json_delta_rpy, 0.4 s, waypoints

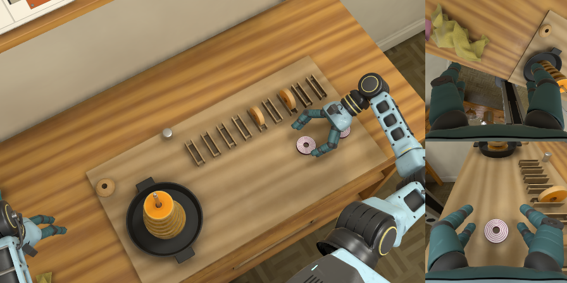R 313 -468 69, 31 79 -53, 93 -36 0, 76, tips 19 -46 131, 19 47 131, -19 47 131, -19 -47 131. L 596 203 293, 0 0 -100, 0 -100 0, 112, tips 19 66 131, 19 -66 131, -19 -66 131, -19 66 131. Base. Camera 145 127 1408, 25 -29 -92, -78 -62 -2

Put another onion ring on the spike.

{"right": {"position": {"x": 0.5, "y": 0.3, "z": -29.0}, "rotation": {"roll": -0.5, "pitch": 0.1, "yaw": 0.0}, "grip": 0.47, "thumb": {"thumb_x": 0.0, "thumb_y": 8.2, "thumb_z": -0.2}, "index": {"index_x": 0.0, "index_y": -13.0, "index_z": -0.2}, "middle": {"middle_x": 0.0, "middle_y": -11.6, "middle_z": -0.2}, "ring": {"ring_x": 0.0, "ring_y": 12.0, "ring_z": -0.2}}, "left": {"position": {"x": 0.0, "y": 0.2, "z": 0.0}, "rotation": {"roll": -0.1, "pitch": 0.0, "yaw": 0.0}}}
